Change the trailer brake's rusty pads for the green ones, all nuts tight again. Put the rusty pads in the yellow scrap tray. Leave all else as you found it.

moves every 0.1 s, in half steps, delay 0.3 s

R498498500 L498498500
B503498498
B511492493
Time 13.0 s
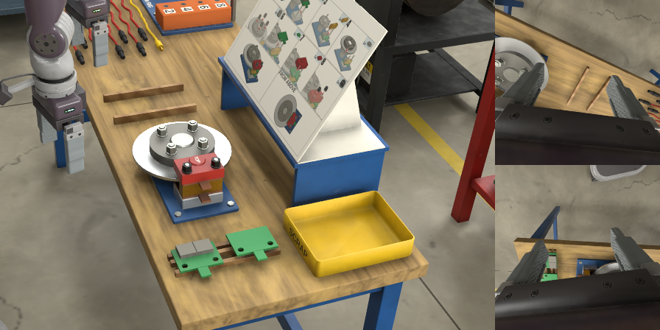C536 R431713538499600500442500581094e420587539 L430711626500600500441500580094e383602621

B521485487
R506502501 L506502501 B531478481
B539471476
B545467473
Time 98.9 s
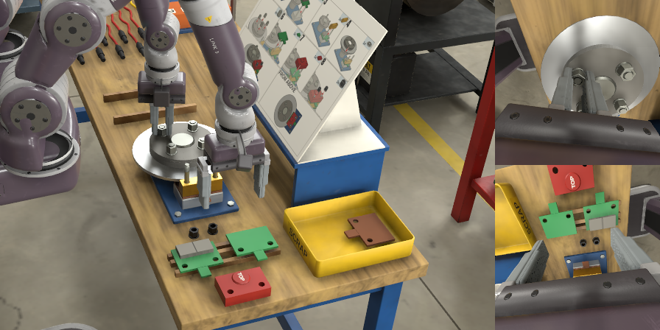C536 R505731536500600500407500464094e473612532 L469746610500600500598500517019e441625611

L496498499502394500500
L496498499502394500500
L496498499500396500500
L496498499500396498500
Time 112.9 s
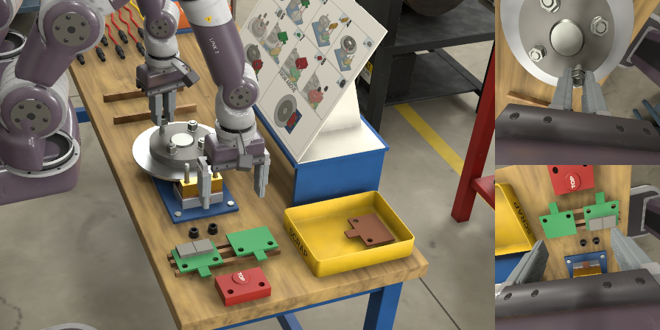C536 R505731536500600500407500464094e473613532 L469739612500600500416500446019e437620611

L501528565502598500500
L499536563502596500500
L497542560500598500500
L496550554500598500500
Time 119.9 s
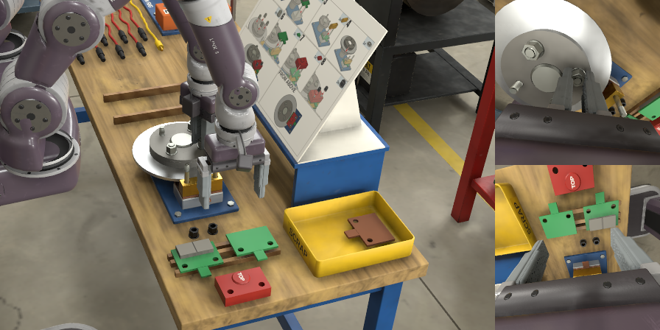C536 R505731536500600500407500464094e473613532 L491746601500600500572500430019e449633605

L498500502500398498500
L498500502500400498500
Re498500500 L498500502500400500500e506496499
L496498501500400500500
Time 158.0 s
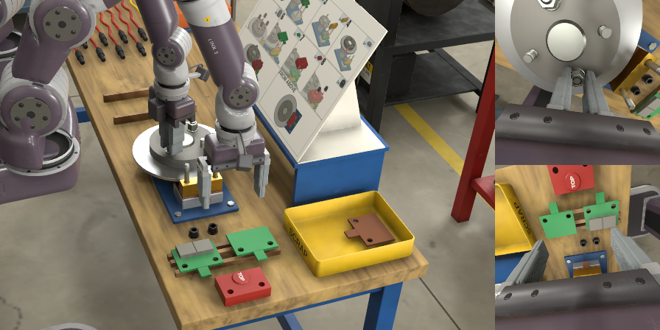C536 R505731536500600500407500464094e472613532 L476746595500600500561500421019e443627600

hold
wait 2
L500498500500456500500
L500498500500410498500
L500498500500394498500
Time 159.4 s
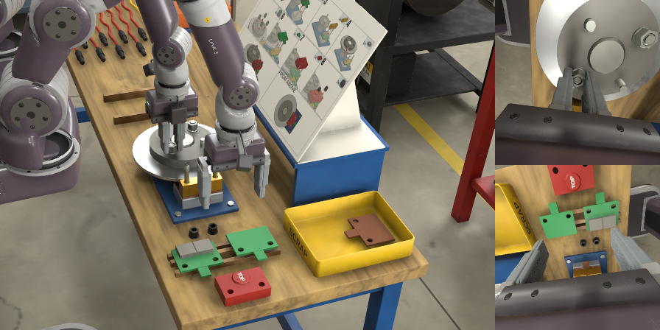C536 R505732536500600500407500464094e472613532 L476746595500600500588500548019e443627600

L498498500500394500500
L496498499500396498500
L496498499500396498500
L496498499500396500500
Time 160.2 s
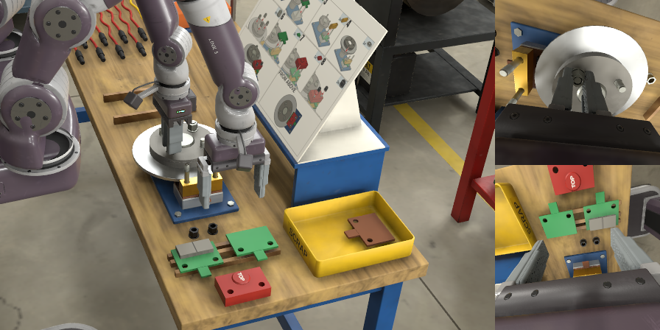C536 R505731536500600500407500464094e472613532 L476746595500600500448500586019e443627601

L498498498500394500500
L498498498500396500500
L498498498500396498500
L498498498500396498500
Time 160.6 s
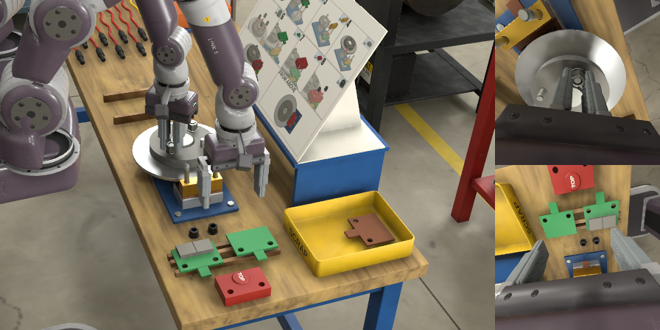C536 R505731536500600500407500464094e472613532 L476746595500600500402500522019e443627601

L498498498500396498500
L498498498500394498500
L498498498500404498513
L500498498500442498500
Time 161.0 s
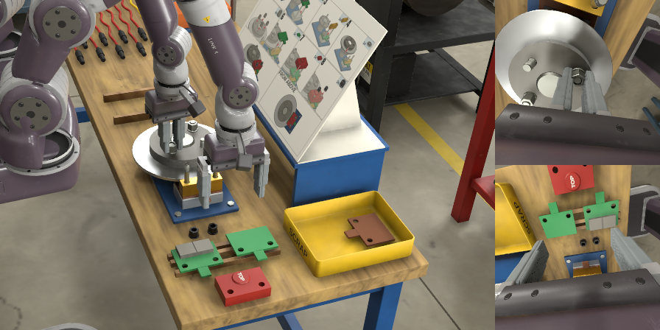C536 R505731536500600500407500464094e472613532 L476746595500600500417500445019e443627601

L500498500500490500500
L498498502500544500500
L498498502500586500500
L498498500500604500500
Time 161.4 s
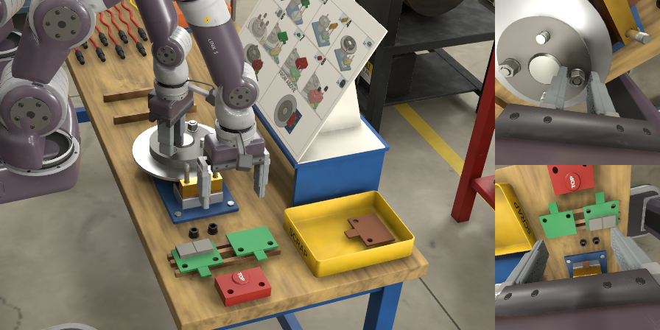C536 R505731536500600500407500464094e472613532 L476745595500600500458500409032e442627600

L498498500500606500500
L498498502500606500500
L498498502500606500500
L496500501500604500500
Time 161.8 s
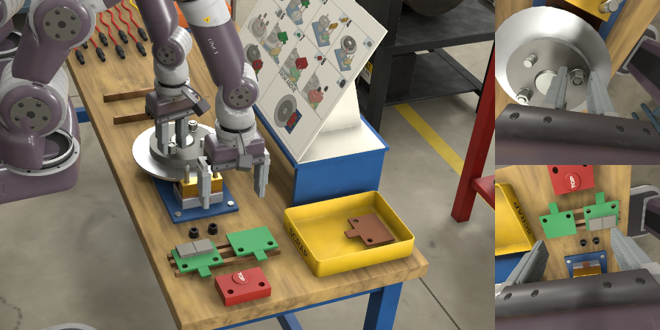C536 R505731536500600500407500464094e472613532 L476745595500600500412500453032e442627600

L496500499500604502500
L498498500500604502500
L498498502498604500500
L498498502498606500500
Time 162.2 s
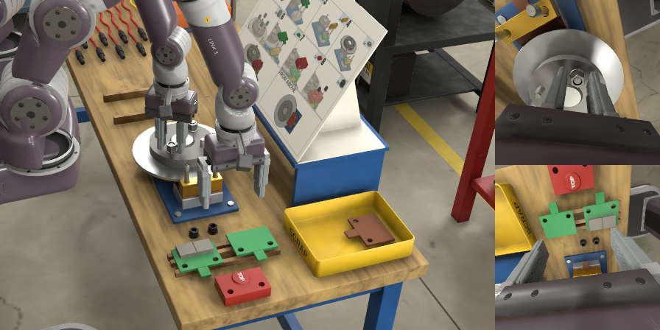C536 R505731536500600500407500464094e472613532 L476746595500600501405500532032e442627600

L498498502500606500500
L498498500502604500500
L498498500500604500500
L498500502500606500500
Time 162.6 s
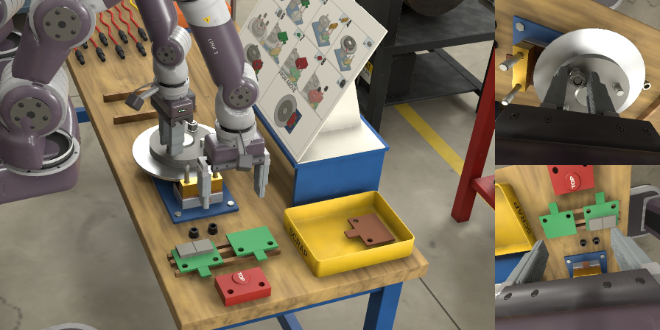C536 R505732536500600500407500464094e472613532 L476745595500600500449500586032e442627601

L498500502500606500500
L498498500500604500500
L498498500500606500500
L498498502500604500500
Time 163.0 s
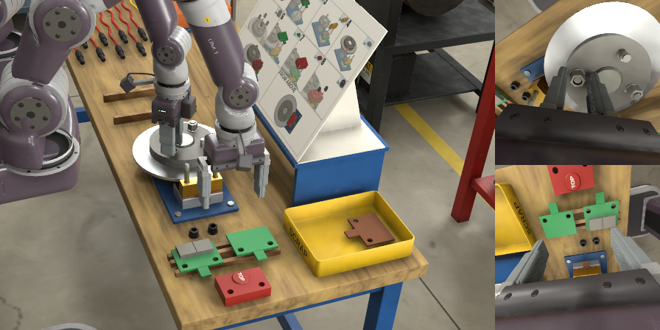C536 R505731536500600500407500464094e472613532 L476746595500600500537500593032e442627601

L498498502500600500500
L498498502500570500500
L498498500500538500469
L498498500500516500500
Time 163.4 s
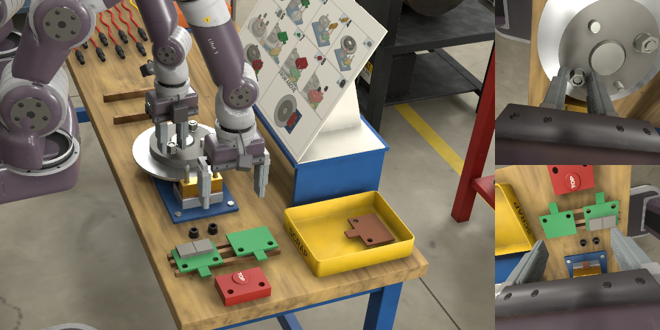C536 R505731536500600500407500464094e472613532 L476745595500600500593500538032e442627601

L498498502500506498500
L498498502500502498500
hold
hold
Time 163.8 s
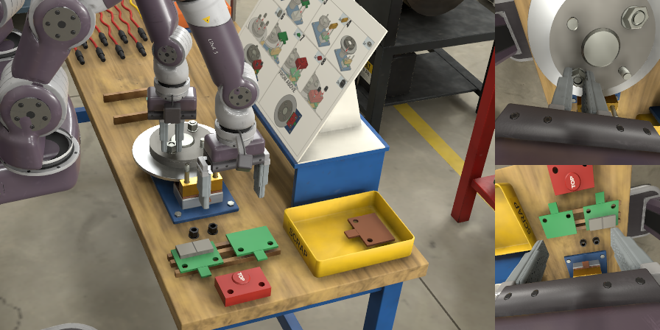C536 R505731536500600500407500464094e472613532 L476745595500600500599500511019e443627601

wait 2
L498498502500454500500
L498498502500408500500
L498498502500394500500
L498498502500396500500
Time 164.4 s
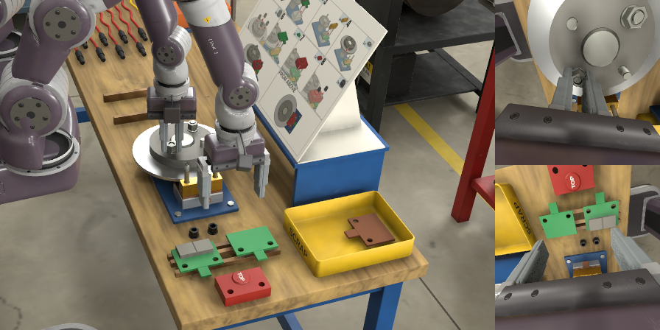C536 R505732536500600500407500464094e472613532 L476745595500600500599500515019e442627601

L498498502500394500500
L498498500500394500500
L496496499500394500500
L496496499500394500500
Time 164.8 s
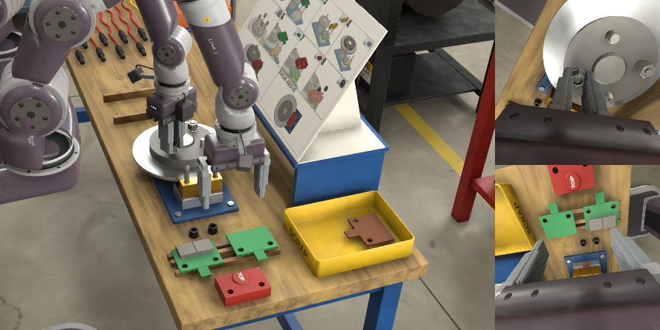C536 R505732536500600500407500464094e472613532 L476745595500600500557500582019e442627601

L496496499500394500500
L496496499500392500500
L496496499500394500500
L496496499500394500500
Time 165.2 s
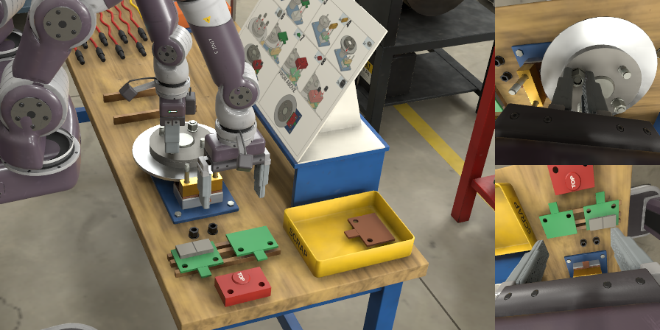C536 R506732536500600500407500464094e472613532 L476745595500600500479500598019e442627601

L496494499500394500500
L498494498500394500500
L498494498500394500500
L498494498500396500500
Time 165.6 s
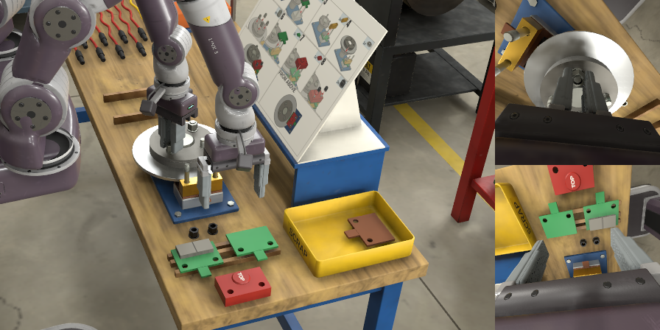C536 R505731536500600500407500464094e471613532 L476745595500600500414500551019e442626601

L498496500500394498500
L498498500500402498500
L498498500500438500500
hold
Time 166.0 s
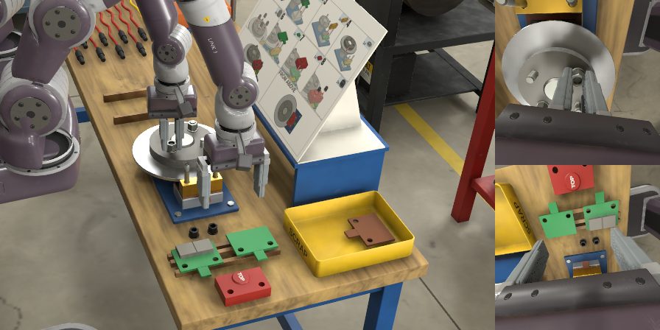C536 R505731536500600500407500464094e472613532 L476745595500600500404500472019e442626601

hold
hold
L498486500
L498474502500502500500
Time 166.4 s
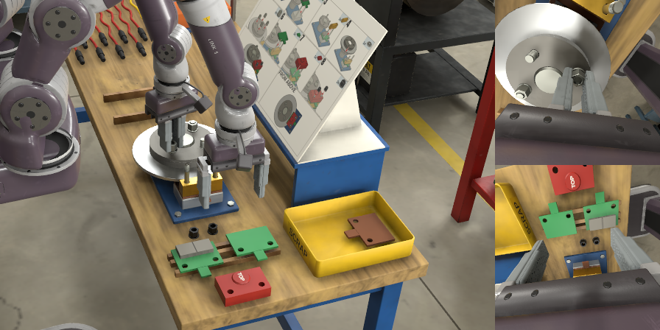C536 R505731536500600500407500464094e472613532 L476745595500600500421500439019e442626601

L493462509500514500500
L483454522500534500500
L469464546500560500500
L454482568500584500500
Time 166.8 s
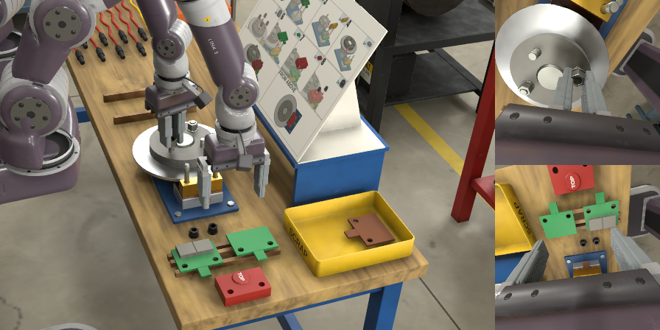C536 R505732536500600500407500464094e472613532 L476741595500600500419500441019e440624601

L448502579500594500500
Re498500500 L446518581502596502500e498496544
L446532577502598502500e508508546
L451542574502598500500e513522548
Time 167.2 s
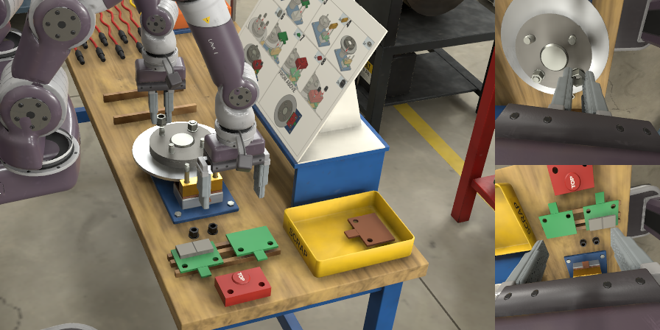C536 R505731536500600500407500464094e472613532 L468735606501600499401501489019e433617607

L454556566502598500500e525536548
L462568553502594500500
L473576536502580500500
Re502500500 L483576520502558500500e531568525
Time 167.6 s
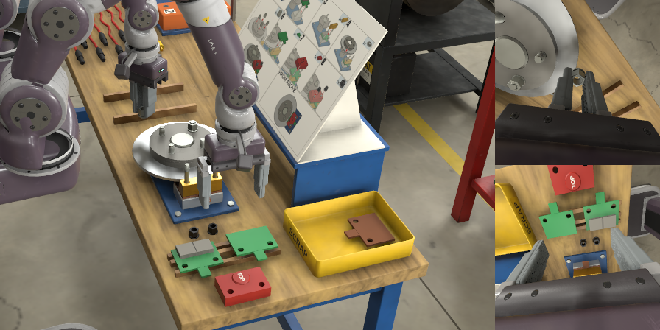C536 R505731536500600500407500464094e471613532 L458743623500600499419501559019e434619618

L493562507500532498500e526558514
L498544502e525542508
L498528500e521528505
L498520500e516520504
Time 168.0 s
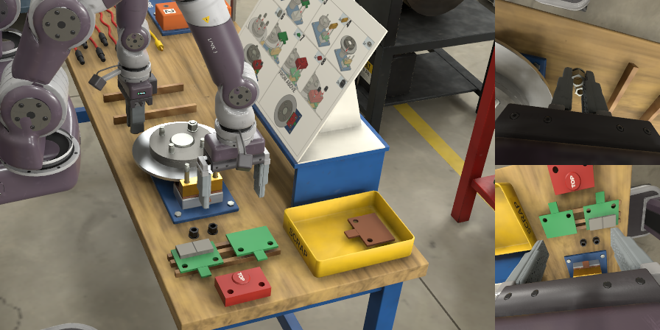C536 R505731536500600500407500464094e471613532 L453760630499600500461500592019e442632626

Re500500500 L498510500e512512502
L498504500500500500513
hold
hold
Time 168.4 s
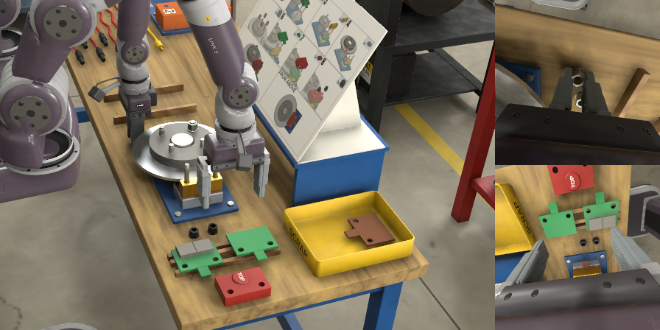C536 R505732536500600500407500464094e472613532 L453766630500600500462500593019e447639628

hold
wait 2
L498486500
L498468500
L498444500
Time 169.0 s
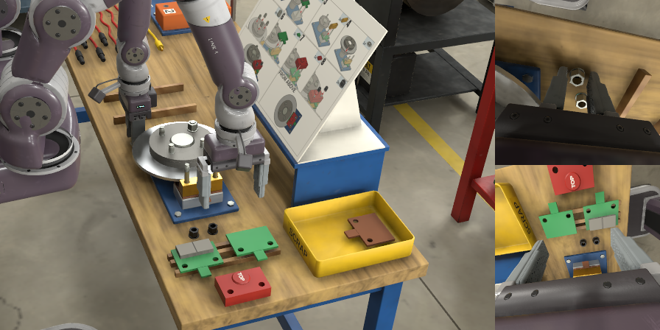C536 R505731536500600500407500464094e472613532 L453766630500600500462500593032e447639628

L500426500500506500500e455434487
L507430497500536500500e454442483
L513446494500568500500e466458483
L520460491500590502500
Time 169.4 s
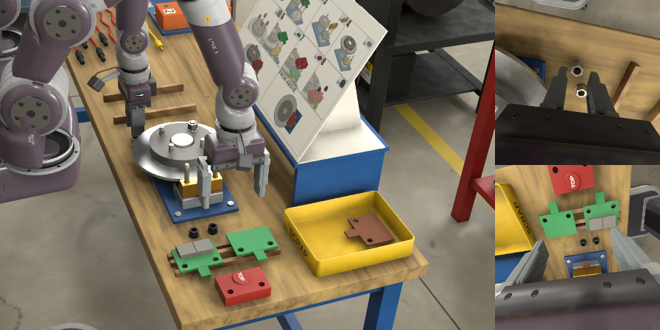C536 R505732536500600500407500464094e472613532 L453757630500600500463500593032e444632627

L526468490500598502500
L532474486500602500500
L535480485500602500500
L535484485500602500500
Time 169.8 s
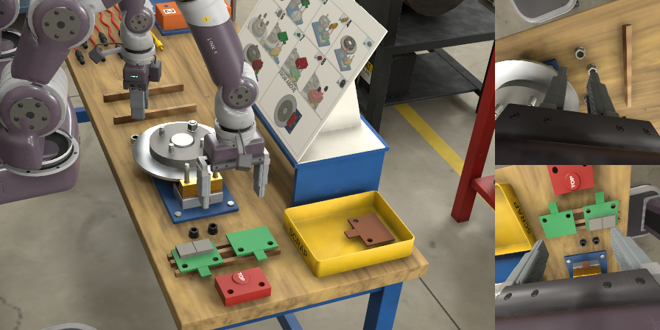C536 R505731536500600500407500464094e471613532 L457746628500600500517500599032e436622623

L537484485500602500500
L537486483500602500500
L539488483500602500500
L538490485500602500500
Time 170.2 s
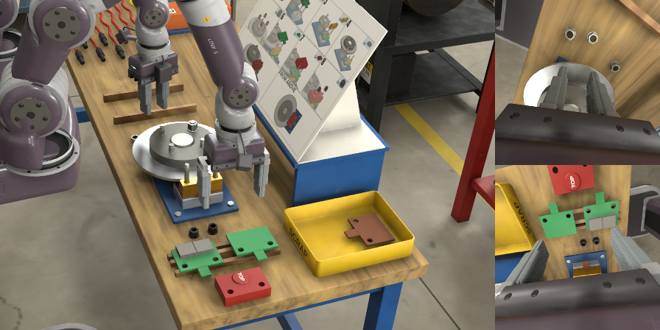C536 R505731536500600500407500464094e471613532 L465742625500600500582500558032e436620620

L538490485498602500500
L539490483498604500500
L539490483500600498500
L535492485500594498500
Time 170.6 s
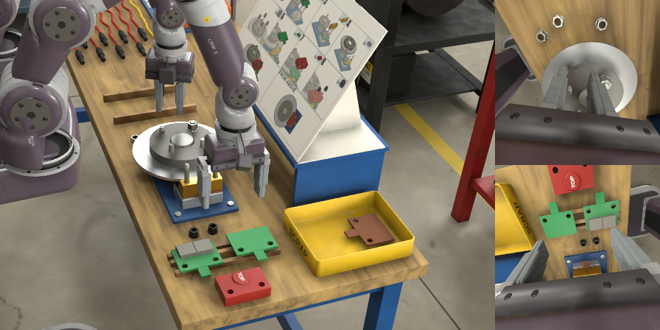C536 R505731536500600500407500464094e471613532 L474739622499600500598501482032e439621617

L530494486498584500500
L522494491498562500500
L513496496500538498500
L505498497500518498500
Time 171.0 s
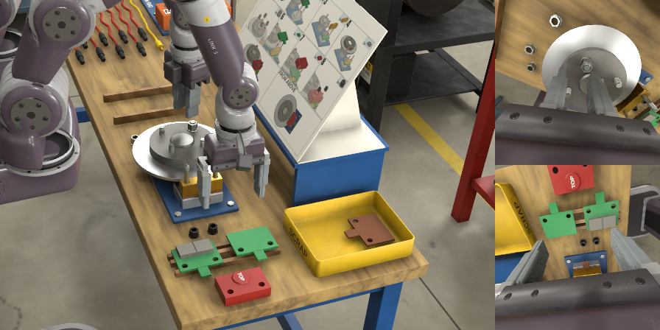C536 R505731536500600500407500464094e471613532 L482738618500600500560501420032e442623615

hold
hold
hold
L498506502500498500500
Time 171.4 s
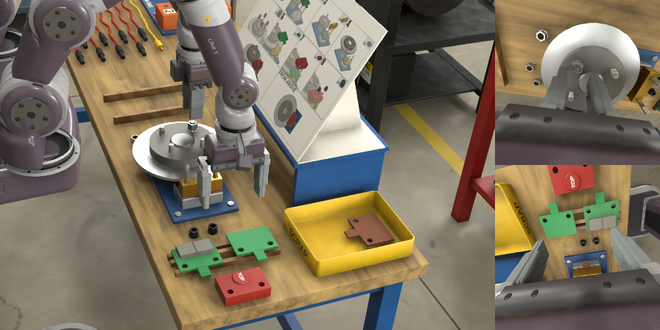C536 R505731536500600500407500464094e471613532 L485737617500600500537500407032e443624614

L498516502500496500500
L498526502
L496534501500498500500
L496528501
L498518502
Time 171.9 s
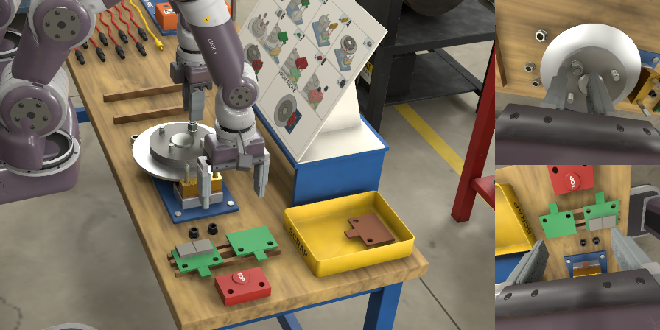C536 R505731536500600500407500464094e471613532 L485739617500600500539500408032e444625614

hold
L498502500
L498500500
L498500500500500500469
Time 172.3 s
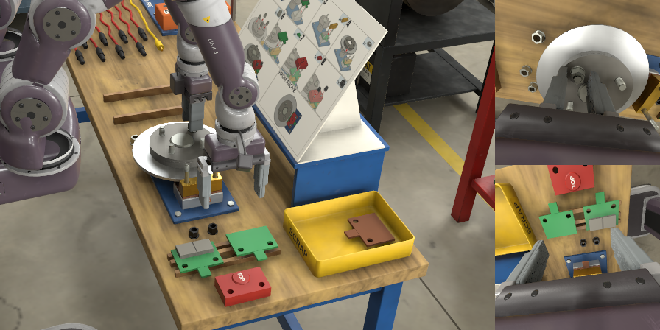C536 R505731536500600500407500464094e471613532 L485745617500600500540500408032e447629614

hold
hold
hold
hold
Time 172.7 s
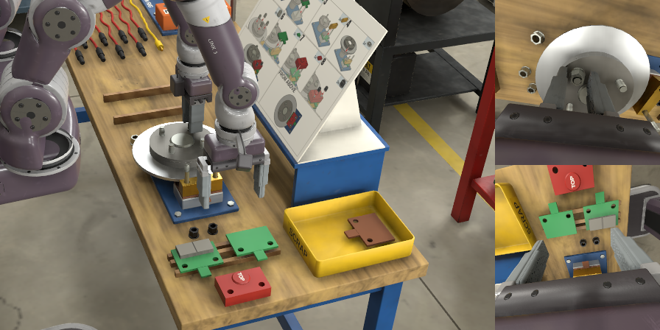C536 R505731536500600500407500464094e471613532 L485746617500600500540500408024e447630614

hold
L498498500500454498500
L498498500500408498500
L498498502500396500500
L498498502500396500500
L498498502500394498500
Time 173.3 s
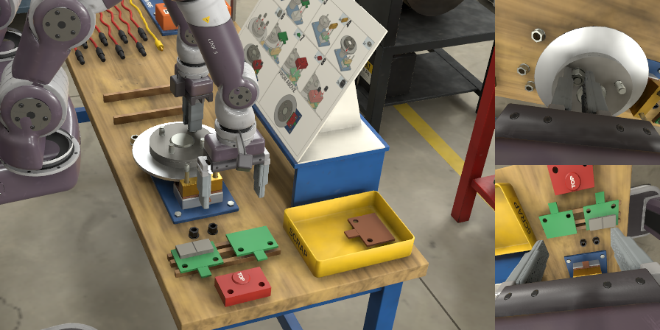C536 R505731536500600500407500464094e471613532 L485746617500600500553500415019e447630614

L498498502500394498500
L498498502500396500500
L498498502500396500500
L496498501500394498500
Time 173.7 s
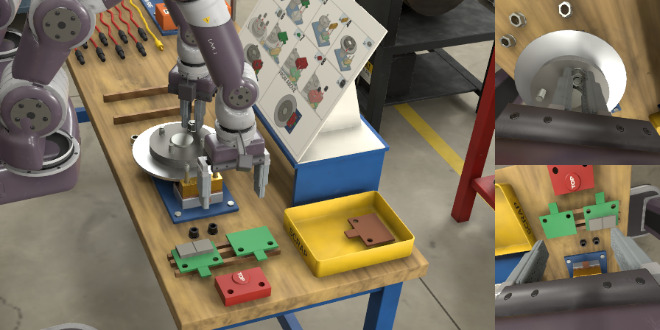C536 R505732536500600500407500464094e471613532 L485746617500600500598500480019e447630614

L496498501500394498500
L496498501500394500500
L496498501500394500500
L496498501500394500500
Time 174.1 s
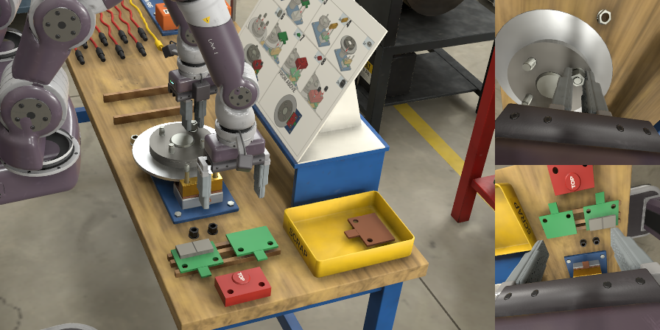C536 R505732536500600500407500464094e471613532 L485746617500600500582500557019e447630614

L496498501500394500500
L496498499500396500500
L496498499500394500500
L496498499500396500500
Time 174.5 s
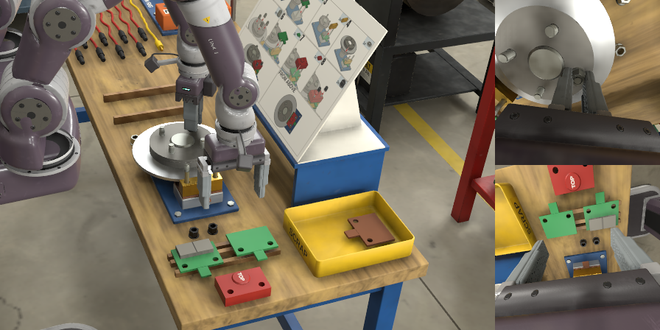C536 R505732536500600500407500464094e471613532 L485746617500600500525500597019e447630615

L496498499500394500500
L496498499500394500500
L496498499500394500500
L496498499500396500500
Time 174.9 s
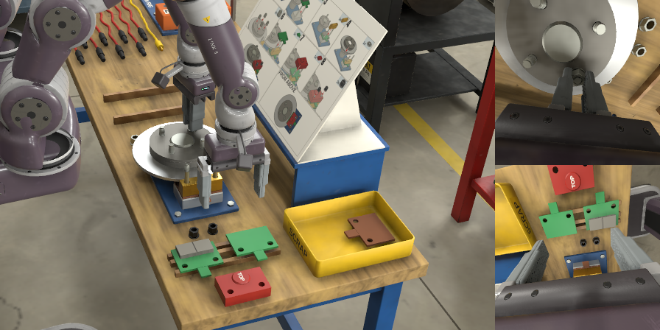C536 R505731536500600500407500464094e471613532 L485746617500600500438500579019e447630615

L496498499500396500500
L496498499500394500500
L496498499500396500500
L498498500500394500500
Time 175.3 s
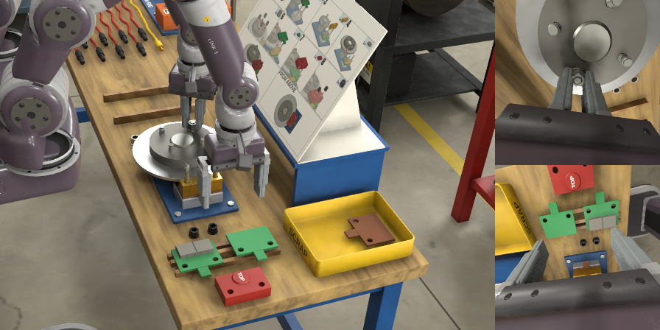C536 R505731536500600500407500464094e471613532 L485746617500600500400500509019e447630615

L498498500502394500500
L498498500502394500500
L498498500500402498513
L498498500500442498500
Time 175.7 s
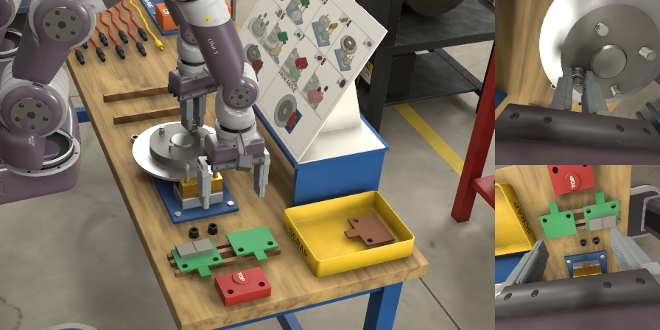C536 R505731536500600500407500464094e471613532 L485746617500600500425500434019e447630615

L498498500500490500500
L498498500500546500500
L498498500500590500500
L498498500500606500500
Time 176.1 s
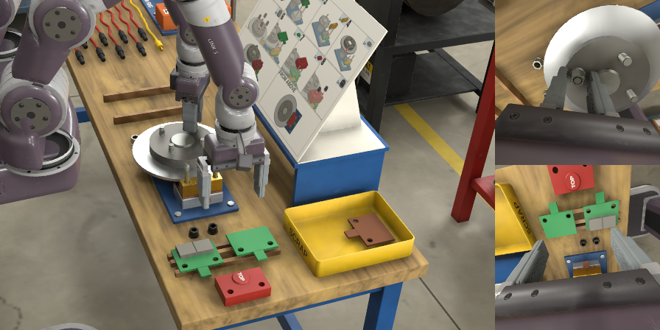C536 R505731536500600500407500464094e471613532 L485746617500600500481500402032e447629615

L498500502500610500500
L498500502500608500500
L498498502500608500500
L498498500500608500500
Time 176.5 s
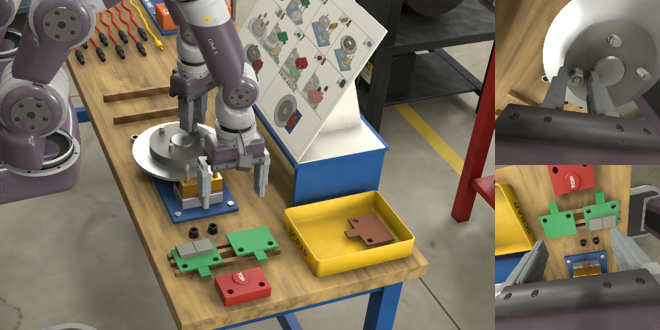C536 R505731536500600500407500464094e471613532 L485746617500600500432500427032e447630614

L498498500500608500500
L498498500500608500500
L498498502500608500500
L498498502500608500500
